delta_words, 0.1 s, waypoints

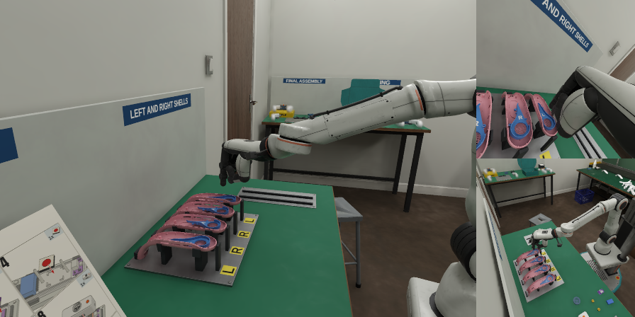R -39 337 878, -35 90 26, -57 -43 70, 0, tips 30 63 114, 25 67 176, 9 62 106, -14 57 94, -31 55 85. Base. Camera 476, 0 29 96, 100 -1 0

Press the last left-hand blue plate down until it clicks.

R right 20 up 30 near 30 tipaway 1 tipleft 1t500500500i500501501m500500501r500500500l500500500 B501500500
